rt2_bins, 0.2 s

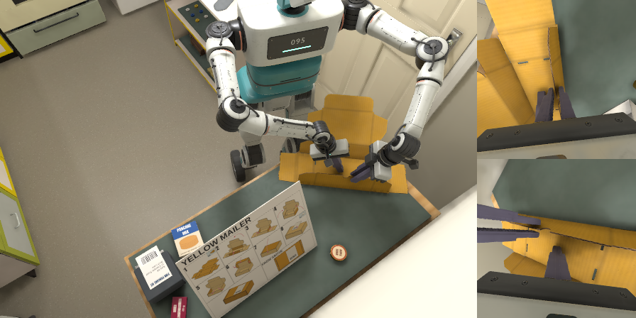R 462 112 827, 17 43 -88, -32 -82 -47, 0. L 527 132 873, -14 -27 -95, 93 -37 -3, 14. Base. Camera 944 -375 1961, -48 9 -87, 24 97 -3

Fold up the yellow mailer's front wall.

0 128 128 128 128 128 128 255 139 124 124 126 123 129 255 128 128 128
